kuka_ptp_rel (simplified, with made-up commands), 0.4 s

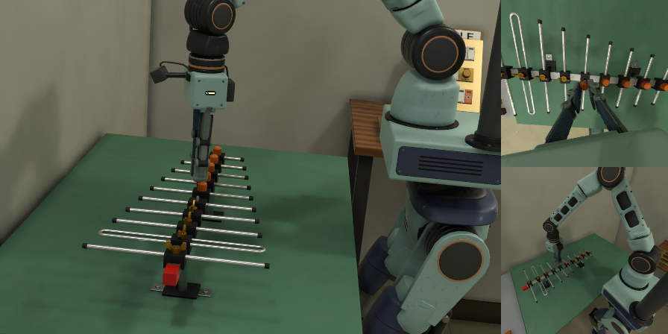R joints -8 33 27 105 -21 46 27, 450 238 179, 1 0 -100, 34 -94 0, 17. Torso joints 397. Base. Camera 275 1578 658, 6 -94 -33, -99 -9 8

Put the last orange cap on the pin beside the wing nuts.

PTP_REL {A1 -1.31, A2 2.97, A3 -1.86, A4 0.85, A5 -1.78, A6 -3.80, A7 1.31}
GRIP(0.0)
